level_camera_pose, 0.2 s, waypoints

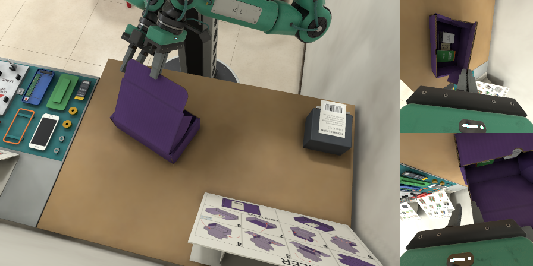R -221 713 491, -49 46 -75, 83 -2 -56, 24. L -126 641 433, -36 77 -53, -43 -64 -64, 2. Base. Camera 876, -1 93 38, 100 2 0
R445678373451546425583498444024 L469660358464577447457436436002 B500500500

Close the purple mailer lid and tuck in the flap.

R438675375458561434588510453000 L469661359462573443459432440000
